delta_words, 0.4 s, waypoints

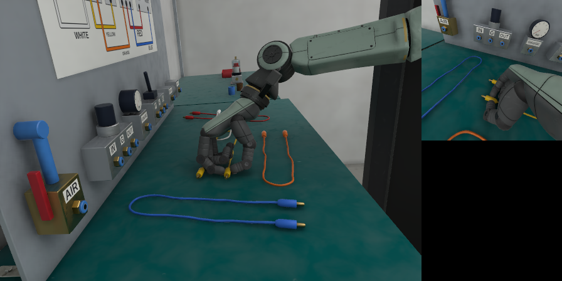R 8 282 558, -1 91 -41, -99 6 16, 3, tips 22 37 129, 25 66 131, 8 52 90, -13 48 80. Base. Camera 280, -3 34 94, 100 8 0

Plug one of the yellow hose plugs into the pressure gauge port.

R right 2 down 3 near 1 tipaway 0 close 3t502520491i503485489m500500495r500500495 B500500500
